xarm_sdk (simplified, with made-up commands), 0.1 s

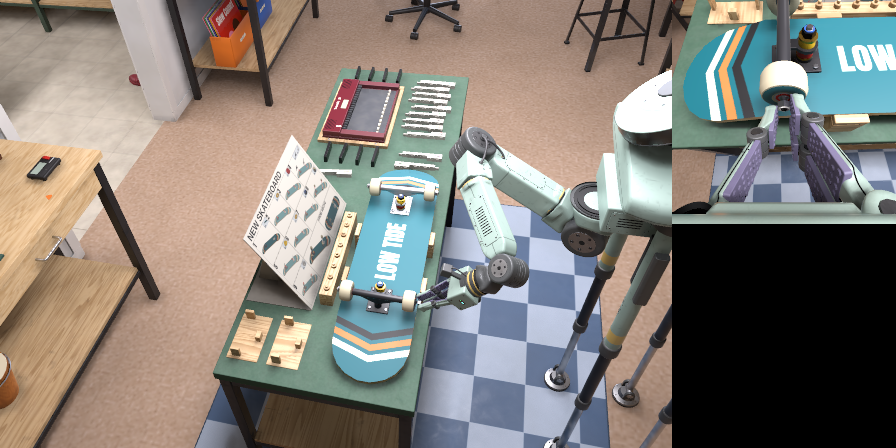R 604 266 116, 72 -2 -70, -3 -100 0, 12. Base. Camera 530 1161 1346, 21 -66 -72, -97 -24 -7
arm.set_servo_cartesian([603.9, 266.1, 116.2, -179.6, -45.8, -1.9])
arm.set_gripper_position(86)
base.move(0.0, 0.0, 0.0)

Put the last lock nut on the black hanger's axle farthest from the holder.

arm.set_servo_cartesian([604.7, 265.9, 116.1, -179.7, -45.9, -1.9])
arm.set_gripper_position(3)
base.move(0.0, -0.1, 0.0)
